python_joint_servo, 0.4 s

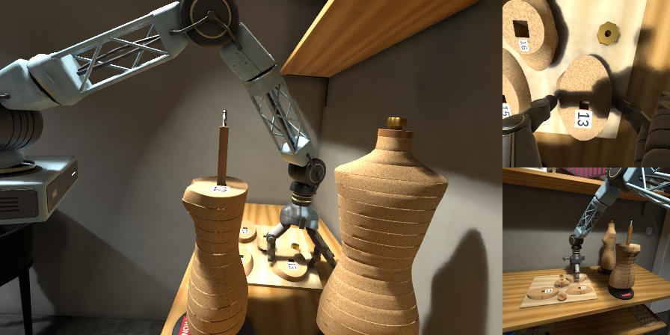R joints 19 56 18 89 -22 41 34, 778 -90 39, -5 2 -100, 90 -43 -5, 103, tips 0 -64 176, 30 124 158, 0 62 178, -30 122 159. Torso joints 529. Camera 329 -735 449, 40 90 -17, 92 -40 7
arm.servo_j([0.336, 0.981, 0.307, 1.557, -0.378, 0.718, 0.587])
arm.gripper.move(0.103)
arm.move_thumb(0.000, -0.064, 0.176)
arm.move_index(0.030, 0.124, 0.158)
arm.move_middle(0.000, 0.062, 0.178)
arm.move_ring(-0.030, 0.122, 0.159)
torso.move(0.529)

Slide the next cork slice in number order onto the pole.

arm.servo_j([0.334, 0.984, 0.304, 1.560, -0.379, 0.709, 0.589])
arm.gripper.move(0.091)
arm.move_thumb(0.000, -0.062, 0.176)
arm.move_middle(0.000, 0.047, 0.178)
arm.move_ring(-0.030, 0.124, 0.158)
